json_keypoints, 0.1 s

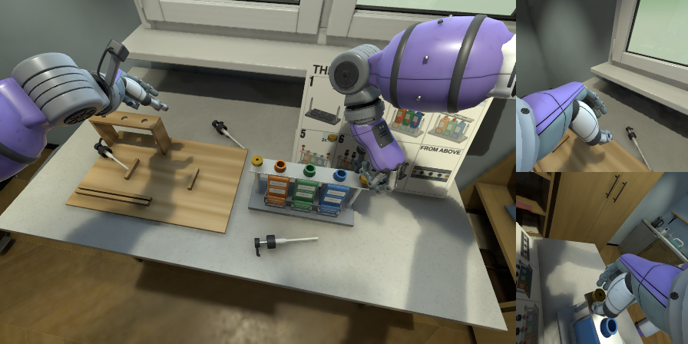R 447 -214 156, -1 0 -100, -81 -59 1, 32, tips 15 23 124, 24 70 126, 7 71 125, -10 40 66. L 563 245 243, 44 -44 -78, -71 -71 0, 34, tips 15 -22 125, 24 -71 125, 7 -71 125, -10 -40 66. Base. Head 3 54. Camera 148 4 572, 58 3 -81, 5 -100 0
{"right": {"points": [447.9, -214.0, 275.8, 467.7, -198.8, 155.6, 425.8, -229.3, 156.0], "thumb": [15.2, 23.4, 124.0], "index": [23.9, 70.0, 125.5], "middle": [6.7, 70.6, 125.2], "ring": [-9.9, 40.0, 65.8]}, "left": {"points": [509.7, 298.3, 336.8, 543.7, 226.4, 243.0, 581.7, 264.5, 243.0], "thumb": [15.2, -22.4, 124.6], "index": [23.6, -71.1, 125.4], "middle": [6.5, -71.4, 124.8], "ring": [-9.9, -40.3, 65.6]}, "base": [0.0, 0.0, 0.000], "head": [0.051, 0.948]}

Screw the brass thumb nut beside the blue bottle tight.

{"right": {"points": [447.8, -214.1, 276.2, 465.5, -200.9, 156.0, 428.4, -227.7, 156.3], "thumb": [15.2, 27.4, 124.0], "index": [23.9, 64.0, 125.5], "middle": [6.7, 65.6, 125.2], "ring": [-9.9, 40.0, 65.9]}, "left": {"points": [509.8, 298.3, 336.7, 543.7, 226.2, 242.9, 581.9, 264.5, 242.9], "thumb": [15.2, -22.0, 124.7], "index": [23.6, -71.5, 125.5], "ring": [-9.9, -40.4, 65.3]}, "base": [0.1, 0.0, 0.000], "head": [0.049, 0.946]}
